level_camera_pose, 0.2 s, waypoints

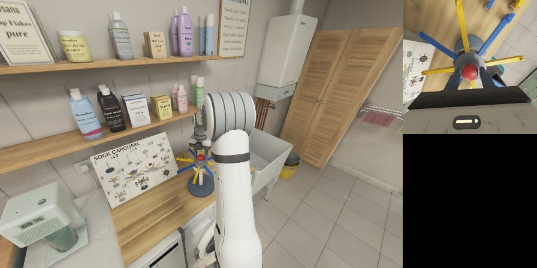R -2 518 606, 0 100 0, 95 0 -31, 46. Base. Camera 1658, 0 52 85, 100 0 0
R499629402500600500595500469046 B500500500

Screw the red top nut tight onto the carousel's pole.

R499629402500600500599500516046
